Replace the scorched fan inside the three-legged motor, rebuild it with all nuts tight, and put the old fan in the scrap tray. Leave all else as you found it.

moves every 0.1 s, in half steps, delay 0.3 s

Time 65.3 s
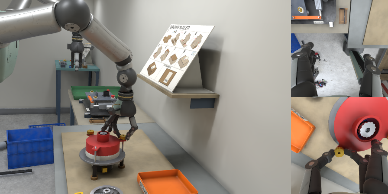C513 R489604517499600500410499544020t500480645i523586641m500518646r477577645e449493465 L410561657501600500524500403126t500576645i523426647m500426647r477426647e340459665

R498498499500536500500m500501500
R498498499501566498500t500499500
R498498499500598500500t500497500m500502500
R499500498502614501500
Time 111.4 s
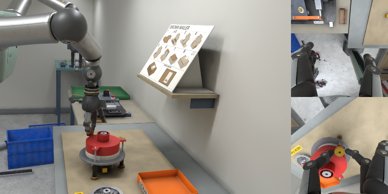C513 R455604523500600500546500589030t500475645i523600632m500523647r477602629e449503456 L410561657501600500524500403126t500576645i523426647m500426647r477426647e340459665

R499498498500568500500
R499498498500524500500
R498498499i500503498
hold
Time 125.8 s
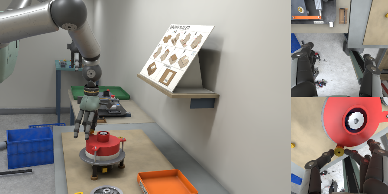C513 R455603523500600500458500409024t500478645i523578645m500520646r477578645e448493459 L410561657501600500524500403126t500576645i523426647m500426647r477426647e340459665

R498498499502618501500
R498498499500616500500i500503499r500503498
R498500499500618500500i500511494m500501500r500512494e504516501
R498500499501618498500i500514492r500514492
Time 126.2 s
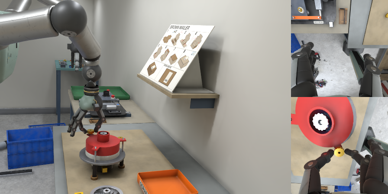C513 R455603523500600500404500472028t500476645i523579644m500521646r477579644e448497458 L410561657501600500524500403126t500576645i523426647m500426647r477426647e340459665

R498498499501618498500i500513492m500501500r500516490
R498498499502618501500i500511493r500512491e501514496
R499500498502618501500i500509494r500508493
R501498498501618498500i500506495r500505496e501496504
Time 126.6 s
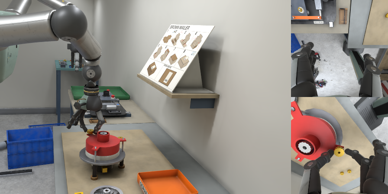C513 R455603524500600499425500566029t500476645i523594636m500522646r477596635e449501457 L410561657501600500524500403126t500576645i523426647m500426647r477426647e340459665

R499498498501618498500i500503497e500490506
R498498499502616501500i500503497
R498500499502618501500e501512496
R499500496501616498500e500492506
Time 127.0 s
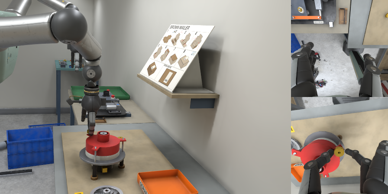C513 R455603524500600499493501600029t500476645i523599632m500523646r477603629e449501457 L410561657501600500524500403126t500576645i523426647m500426647r477426647e340459665

R499498496501616498500e500492506
R499496498502608501500
R498500499502570501500
R499500498500524500500
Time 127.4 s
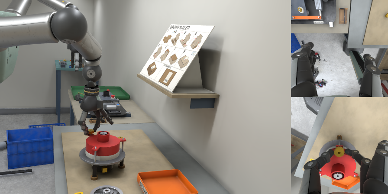C513 R456603524500600499572500569029t500476645i523599632m500523646r477602629e449501457 L410561657501600500524500403126t500576645i523426647m500426647r477426647e340459665

R499498498500504500500
R498498499
hold
Rt500502500i500503497m500499500
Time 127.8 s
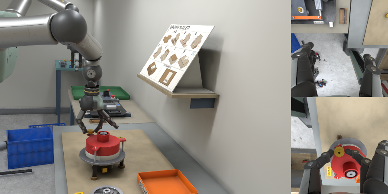C513 R455603524500600500590500543029t500476645i523599632m500523646r477602629e449503456 L410561657501600500524500403126t500576645i523426647m500426647r477426647e340459665

R499500498500496500500t500505500m500495500
R499500498500490500500t500505500e500492506
R499500498500482500500t500501500m500495500
R499498498501470498500t500503499m500497499
R498498499500436500500t500509497i500501499m500488496r500498502
